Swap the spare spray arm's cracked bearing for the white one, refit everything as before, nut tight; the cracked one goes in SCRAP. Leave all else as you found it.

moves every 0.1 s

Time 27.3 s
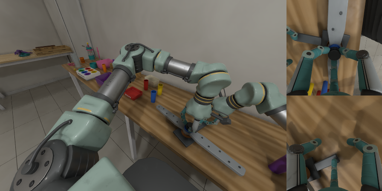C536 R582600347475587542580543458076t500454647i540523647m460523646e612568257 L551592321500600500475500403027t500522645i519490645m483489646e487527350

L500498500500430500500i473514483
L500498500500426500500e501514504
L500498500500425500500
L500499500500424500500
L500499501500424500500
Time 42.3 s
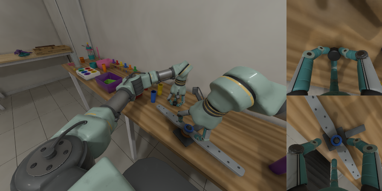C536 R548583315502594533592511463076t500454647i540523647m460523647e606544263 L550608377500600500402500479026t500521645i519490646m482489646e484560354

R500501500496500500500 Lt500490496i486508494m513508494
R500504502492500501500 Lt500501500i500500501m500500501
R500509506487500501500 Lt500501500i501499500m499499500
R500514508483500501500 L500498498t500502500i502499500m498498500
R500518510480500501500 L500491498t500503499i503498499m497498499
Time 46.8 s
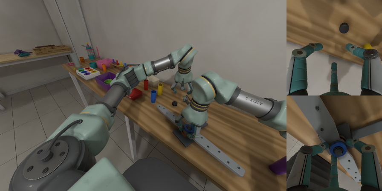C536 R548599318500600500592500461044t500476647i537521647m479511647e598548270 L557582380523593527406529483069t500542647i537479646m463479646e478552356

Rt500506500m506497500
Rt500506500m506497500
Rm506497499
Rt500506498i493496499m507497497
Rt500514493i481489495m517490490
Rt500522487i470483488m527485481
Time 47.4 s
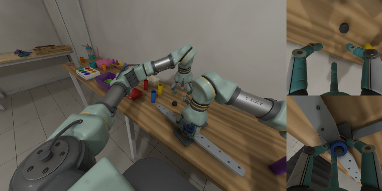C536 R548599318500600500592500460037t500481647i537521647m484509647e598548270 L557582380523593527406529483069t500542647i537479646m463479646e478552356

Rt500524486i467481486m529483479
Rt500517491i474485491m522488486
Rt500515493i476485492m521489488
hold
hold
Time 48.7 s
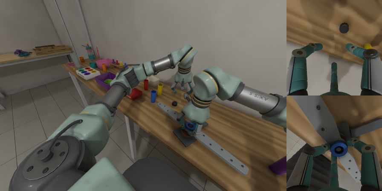C536 R548593318500600500592500460036t500482646i536521647m484509647e598544270 L557582380523593527406529483069t500542647i537479646m463479646e478552355

R512453493t500518491i473484490m524488485
R526456486t500520489i470483488m526487483
R541463479t500522488i467481486m529485481
R553470472
R561478468m528485480e539488455
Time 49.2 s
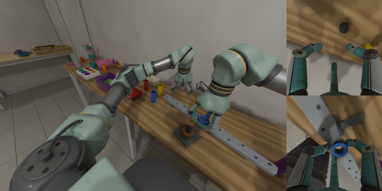C536 R556579315500600500592500460035t500482646i536521647m485509646e604533262 L557583380523593527406529483069t500542647i537479646m463479646e478552355

R565483466e539492452
R566488465
R567491465 L498498493500501501500
R567493465 L497498483500504502500
R567495465 L494498468500507502500
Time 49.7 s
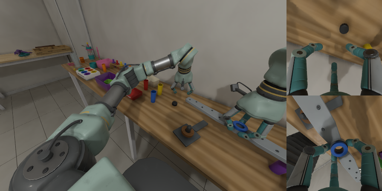C536 R582573302500600500592500461035t500482646i536521647m485509646e618530243 L557582379523593527405528484069t500542647i537479646m463479646e478552356

R568495465 L492499453500511503500
R567496465t501521488m528486481 L490499441500513503500
R567497465e518500452 L489500434499515504500
R567497465e515501454 L488499431499516504500
R567497465 L488500430499516504500
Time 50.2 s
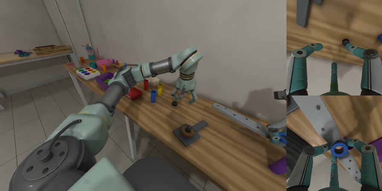C536 R608572290499600500592501461035t500483646i536521647m485509646e627529224 L554582359523594523403524499069t500543647i537479646m463479646e475551356

R565496466 L488500430499516504500
R562495468 L488500429499516503500
R553494473 L487499430499516503500
R543495478 L487499431499516503500
R529495485 L488499438499516503500
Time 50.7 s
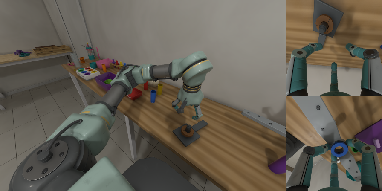C536 R630571279499600500592501460035t500483646i536521647m485509646e629528211 L550583333524595518404520519069t500543647i537479646m463479646e479551356

R516496491 L490499448499514502500
L492499463499511501500
R501498498500500499500
hold
R498498500 L498499496500501500500
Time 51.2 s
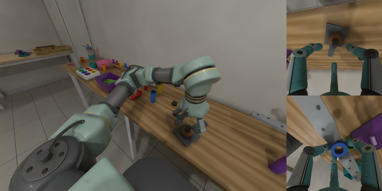C536 R635571277500600500592500461035t500483646i536521647m485509646e629528209 L548583319524596514407519532069t500543647i537479646m463479646e485550354

Rt501521489i468481486m529487481
hold
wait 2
L498499500
R497498501 L498499501
Rt501520489i467483486m528486481 L497499501
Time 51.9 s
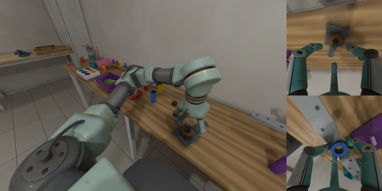C536 R635571277500600500592500460035t500483646i537520647m485510646e629528209 L548583319524596514407519532069t500543647i537479646m463479646e485550354

hold
hold
hold
hold
Rt501520489 L501502501498500504500
Rt501520489 L503507503496500507500
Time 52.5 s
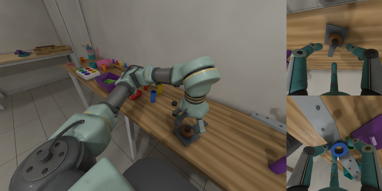C536 R635571278500600500592500460035t500483646i536521647m485509646e629528209 L547583319524596514407518532069t500543647i537479646m463479646e485550354

Rt501520489 L506513505492500513500
Rt501520489 L509519507490500516500
Rt501520490 L509525507490500518500
Rt501520490 L507530506491500516500
Rt501520490 L504534504494500511500
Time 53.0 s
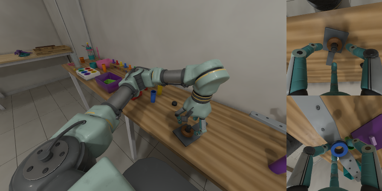C536 R635571278500600500592500460035t500483646i536521647m485509646e629528209 L550589321507600504405506531069t500543647i537479646m463479646e489552353

Rt501520490 L501535502
Rt501520490m528487482 L499531501
Rt501520490 L499525500
Rt501520490 L498516500
Rt502520490m527487482
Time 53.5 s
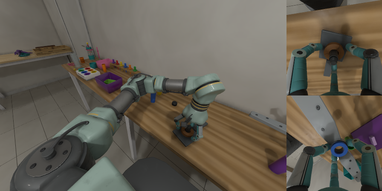C536 R635571278500600500592500460035t500483646i536521647m485509646e629528209 L550602321500600500405500531069t500543647i537479646m463479646e490560352

Rt502520489i467482485
Rt502520489
Rt502520489
Rt502520489
Rt502520489 L499499499t500496500i496502500m503502500
Rt502520489 Lt500495500m504502500
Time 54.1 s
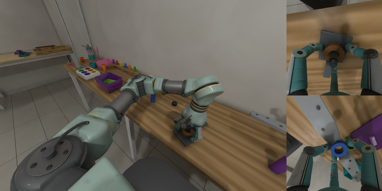C536 R635571278500600500592500460035t500483646i536521646m485509646e629528209 L550603321500600500405500531067t500541647i536479646m464479646e490560352

Rt502520489 L499499498t500495500i496502500m504502500
Rt502520489 Lt500495500i496502500m504502500
Rt502519490 Lt500495500i496502500m504502500
Rt502519490 Lt500495500i496502500m504503500
Rt502519490 Lt500495500i496502500m504503500
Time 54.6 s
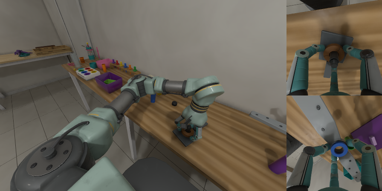C536 R635571278500600500592500460035t500483646i536521646m485509646e629528209 L550603321500600500405500531053t500534647i531482647m470483646e490560352

Rt502520490 Lt500495500i496502500m504502500
Rt502519490 Lt500499500i500501500m500500501
Rt502519490 Lt500494498i492505498m508505498
Rt502519490m527488483 Lt500488496i484510494m516510494
Rt502519490 Lt500483494i478513491m521513491
Rt502519490 L499497499m520512491
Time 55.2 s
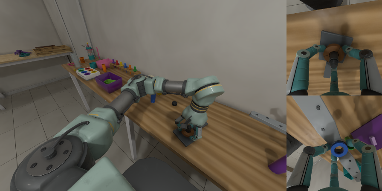C536 R635571278500600500592500460035t500483646i536521646m485509646e629528209 L550603321500600500405500531049t500532647i529483646m472484646e490560352

Rt502519490 L499487499
Rt502519490 L499474499i480512492
Rt502519490 L499461500
Rt502519490 L498454500
Rt502519490 L498458500502498498500
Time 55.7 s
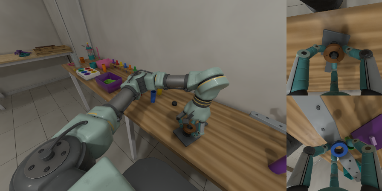C536 R635571278500600500592500460035t500483646i536521646m485509646e629528209 L551594321500600500405500531048t500531646i529484646m472484646e491554352

Rt502519490 L496466501504495495500
Rt502519490 L492474505507490492500
Rt502519490 L487479511509486489500
Rt502519490 L478481520510482488500
Rt502519490 L470484529509479488500e460500512
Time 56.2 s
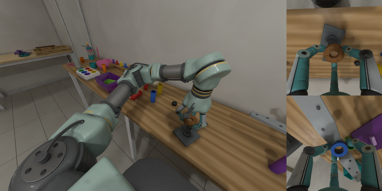C536 R635571278500600500592500460035t500483646i536521646m485509646e629528209 L549584323507599507403506522048t500531646i529484646m472484646e486548354

Rt502519490 L461487539508478489500e449502513
Rt502519490 L454490548506477490500e440505512
Rt502519490 L449494554505478493500
Rt502519490 L446496556504479495500
Rt502519490 L446499557503481497500
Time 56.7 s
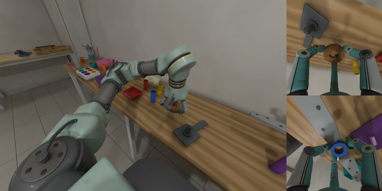C536 R635571278500600500592500460035t500483646i536521646m485509646e629528209 L532580341516596521402518492048t500531646i529484646m472484646e464549358

Rt502519490 L446501557502482498500
Rt502519490 L447503557501482499500
Rt502519490 L447504557501483499500
Rt502519490m526489484 L447505557501483499500
Rt502519490 L447507557501483500500
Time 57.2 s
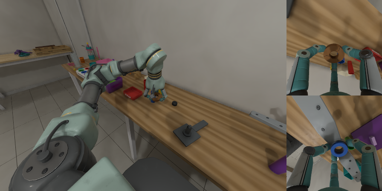C536 R635571278500600500592500460035t500483646i536521646m485509646e630528209 L513582363513596526407521470048t500531646i529484646m472484646e440551356

Rt502519490 L447508557501483500500
Rt502519490 L447509557502483500500
Rt502519490 L447510557502482499500
Rt502519491 L447511556502482499500
Rt502519491 L448512555503481498500
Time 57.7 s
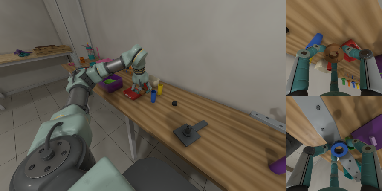C536 R635571278500600500592500460035t500483646i536521646m485509646e630528209 L493585384508595529416522451048t500531646i529484646m472484646e424554351

Rt502519490 L450513554504481497500
Rt502519490 L456512546504482497500
Rt502519490 L465511536504485497500
Rt502519490 L477506523503490498500
Rt502519490
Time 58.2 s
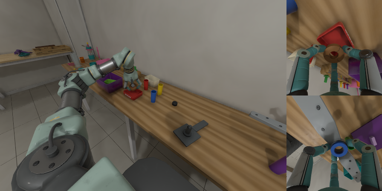C536 R635571278500600500592500460035t500482646i536521646m485509646e630528209 L477590401504594534429527435048t500531646i529484646m472484646e417557347

Rt502519490
Rt502519490 L499498500501499499500
Rt502519490
Rt502519490i467481485
Rt502519490
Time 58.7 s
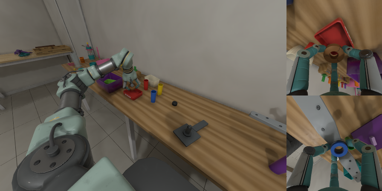C536 R635571278500600500592500460035t500482646i536521646m485509646e630528209 L476591402504594535431528434048t500531646i529484646m472484646e416557347

Rt502519490 L500499499500500500500
Rt502519491 L501500501496500501500
Rt502519491 L502502503491499501500
Rt502519491 L504504507485499502500
Rt502519490 L505507510480498502500
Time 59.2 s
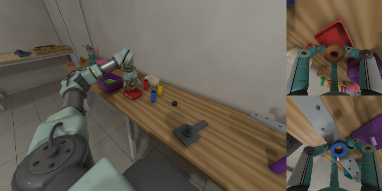C536 R635571278500600500592500460035t500482647i536521646m485509646e630528209 L477592404503596526431521431048t500531646i529484646m472484646e419557349

Rt502519490 L506512511477499503500
Rt502519490 L506515511477498503500
Rt502519490m526490485 L505519507482499502500
Rt502519490 L503522504488499502500
Rt502519490 L501525501
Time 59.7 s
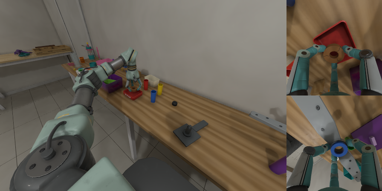C536 R635571278500600500592500461035t500482646i536521646m485509647e630528209 L478599406500600502432501427048t500531646i529484646m472484646e432555354

Rt502519490 L500526499
Rt502519490m526489484 L499523499499500500500
Rt502519490 L499518499
Rt502519490 L500511499
Rt502519490
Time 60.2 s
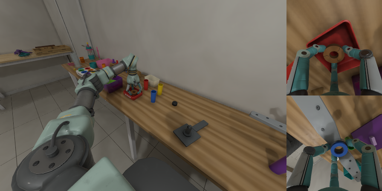C536 R635571278500600500592500460035t500482646i536521646m485509647e630528209 L478606407500600500432500427048t500531646i529484646m472484646e433559354

Rt502519490
Rt502519490
Rt502519490
Rt502519490
Rt502519490 Lt500487496i485509495m515508495
Rt502519490 Lt500496499i495503499m505503499
Rt502519490 L499500499500501500500t500501500i501500500m499500500
Rt502519490 Lt500502500i502499500m498499500
Rt502519490 Lt500503500i503498500m497498500
Rt502519490 Lt500504500i503498500m497498500
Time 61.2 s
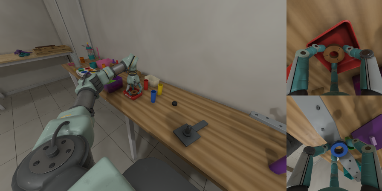C536 R635571278500600500592500460035t500482646i536521646m485509647e630528209 L478607407500600500431500427053t500534647i530483646m470483646e433560354

Rt502519490 L499498498t500506500i505497500m495497500
Rt502519490 L499487498t500506500i505497500m495496500
Rt502519490 L500475498t500505500m495496501
Rt502519490 L500463498504502499500t500501500i502499500m498498500
Rt502519490 L502458496508505498500t500499500i499500500m500500501
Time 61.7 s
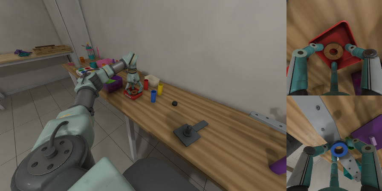C536 R635571278500600500592500460035t500482646i536521646m485509647e630528209 L478603407500600500431500427065t500540647i535480646m465479647e433557354

Rt502519490 L505456492513510497500m501501500
Rt502519490 L510456486516514496500
Rt502518490 L518457478517517496500i499501500m501501500
Rt502518490 L526460469517520496500
Rt502518491i467482485 L537465460515521498500
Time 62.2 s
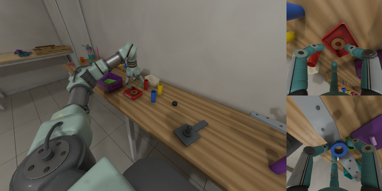C536 R635571278500600500592500460035t500482646i536521646m485509647e630528209 L482588403505598516422514439063t500539647i534480646m466480647e426553352

Rt502518491 L545471452512522499500
Rt502518491 L551478447509522500500
Rt502518491 L554483444506521500500
Rt502518491 L555489443504520501500
Rt502518491 L556493442502519501500
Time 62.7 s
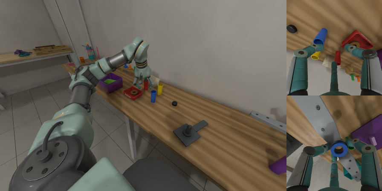C536 R635571278500600500592500460035t500482646i536521646m485509647e630528209 L502578384513595528408522468062t500539647i534481646m466480647e431550354

Rt502518491 L556497442501518501500
Rt502518491 L556499442499518501500
Rt502518491 L556501442499517501500
Rt502518491 L555502442498517501500
Rt502518491m526490485 L555504442498517501500
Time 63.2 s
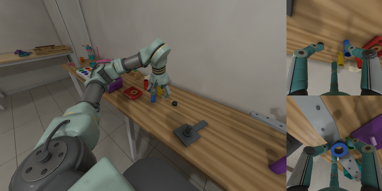C536 R635571278500600500592500460035t500482646i536521646m485509647e630528209 L523578363517595525403521490062t500539647i534481646m466480647e449549357

Rt502518491 L555504443498517500500
Rt502518491 L555505443498518500500
Rt502518491 L555505443498518499500
Rt502518491 L555504443499518499500
Rt502518491 L555504443499519499500
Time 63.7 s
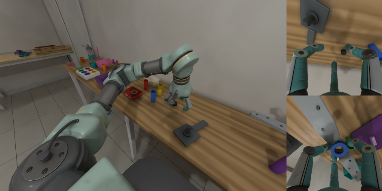C536 R635571278500600500592500460035t500483646i536521646m485509647e629528209 L544580343522596518403520512062t500539647i534481646m466480647e472550357

Rt502518491m526490484 L555502443501520499500
Rt502518491 L553501444502520498500
Rt502518491 L546499451503519497500
Rt502518491 L537498461504516497500
Rt502518491 L523497475
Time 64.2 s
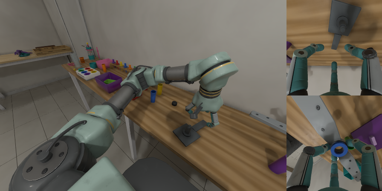C536 R635571278500600500592500460035t500483646i536521646m485509647e629528209 L562581325527595515408521533062t500539647i534481646m466480647e493550351

Rt502518491
Rt502518491
Rt502518491
Rt502518491
Rt502518491i467481484
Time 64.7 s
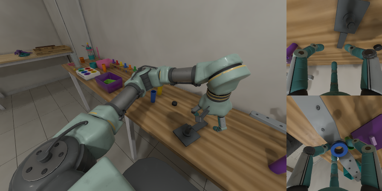C536 R635571278500600500592500461035t500483646i536521646m485509647e629528209 L567581320529594515411521540062t500539647i534481646m466480647e497550350

Rt502518491 B500499499
Rt502518491 B501493489
Rt502518491 B501481472
Rt502518491i467482485 B501468453
Rt502518491 B501459441
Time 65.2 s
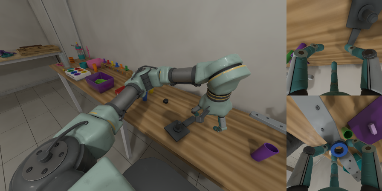C536 R635570277501600499592499461035t500482646i536521646m485509647e630527211 L568581320530594514411522540062t500539647i534481646m466481647e494550349

Rt502518491 B501456438
Rt502518491 B501460444
Rt502518491 B501471458
Rt502518491 B501485477
Rt502518491
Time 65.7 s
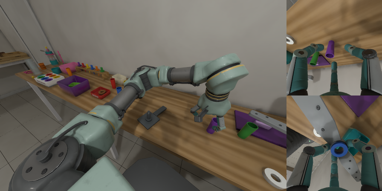C535 R633571279499600500592501460035t500483646i536521646m485509647e627528211 L566581321529594515411521540062t500539647i534481646m466481647e494550352

Rt502518491 B500500499
Rt502518491 B500500498
Rt502518491 L503499496 B500497496
Rt502518491 B500495494
Rt502518491 B500494492
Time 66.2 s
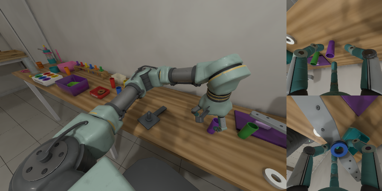C536 R635571278500600500592500460035t500483646i536521646m485509647e629528210 L567581320529594515411522540062t500539647i534481646m466481647e496550350

Rt502518491 B501494491
Rt502518491 B501493490
Rt502518491 B501492489
Rt502518491 B500492488
Rt502518491 B500491487
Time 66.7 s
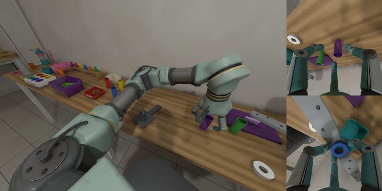C536 R635571278500600500592500460035t500483646i536521646m485509647e629528210 L567581320529594515411522540062t500539647i534481646m466481647e496550350

Rt502518491 B500490486
Rt502518491 B501489485
Rt502518491 B501489484
Rt502518491 B501489483
Rt502518491 B501489483
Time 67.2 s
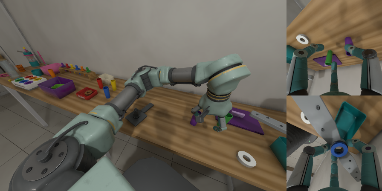C536 R635571278500600500592500460035t500483646i536521646m485509647e629528209 L567581320529594515411522540062t500539647i534481646m466481647e497550350

Rt502518491 B501489483
Rt502518491 B501488483
Rt502518491 B500488483
Rt502518491 B500488483
Rt502518491 B501489483
